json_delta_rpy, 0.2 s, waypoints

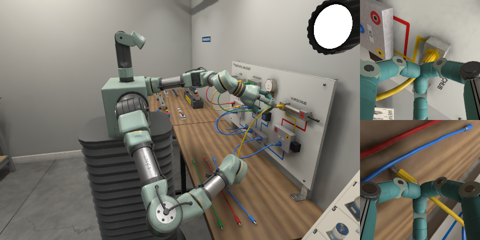R 436 -235 45, 29 69 -66, 53 46 71, 0, tips 0 -7 134, 7 4 135, -8 4 135. L 622 -209 340, 85 -25 -46, 50 63 60, 0, tips 0 8 134, 8 -4 133, -7 -3 133. Base. Camera 95 -955 610, 16 92 -35, 98 -18 -4

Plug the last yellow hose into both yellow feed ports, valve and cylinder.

{"right": {"position": {"x": -0.3, "y": 0.0, "z": -0.1}, "thumb": {"thumb_x": 0.0, "thumb_y": 7.0, "thumb_z": -1.0}, "index": {"index_x": -3.0, "index_y": -2.0, "index_z": -2.0}, "middle": {"middle_x": 3.0, "middle_y": -1.0, "middle_z": -2.0}}, "left": {"position": {"x": -1.4, "y": -0.1, "z": 0.1}, "rotation": {"roll": 0.0, "pitch": 0.1, "yaw": 0.0}, "grip": 0.16, "thumb": {"thumb_x": 0.0, "thumb_y": -21.2, "thumb_z": -21.1}, "index": {"index_x": -26.9, "index_y": 14.1, "index_z": -28.9}, "middle": {"middle_x": 27.9, "middle_y": 14.9, "middle_z": -31.1}}}
